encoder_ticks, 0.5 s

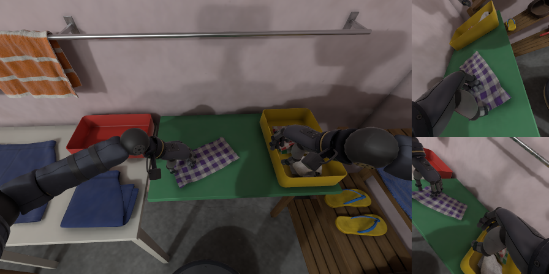R joints 80 79 -93 137 47 -46 53, 436 -213 973, 10 14 -99, 92 38 15, 35, tips 15 22 124, 21 72 125, 4 72 125, -12 72 122, -27 74 110. L joints 43 43 -64 109 62 -55 -8, 466 82 839, 0 -2 -100, -44 90 -2, 40, tips 15 -19 124, 21 -74 125, 4 -75 125, -13 -76 121, -27 -77 109. Torso joints 710. Base. Head 0 50. Camera 127 0 1417, 64 0 -77, 0 -100 0
2953,2945,986,3607,2587,1530,2648,35,15,22,124,21,72,125,4,72,125,-12,72,122,-27,74,110,2540,2537,1325,3283,2754,1427,1952,40,15,-19,124,21,-74,125,4,-75,125,-13,-76,121,-27,-77,109,710,0,0,2048,2048,2618

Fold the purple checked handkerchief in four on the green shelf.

2952,2946,986,3610,2583,1527,2654,34,15,22,124,21,72,125,4,72,125,-12,72,122,-27,75,110,2536,2537,1323,3284,2750,1433,1946,40,15,-19,124,21,-74,125,4,-75,125,-13,-76,121,-27,-78,109,710,0,0,2048,2049,2618
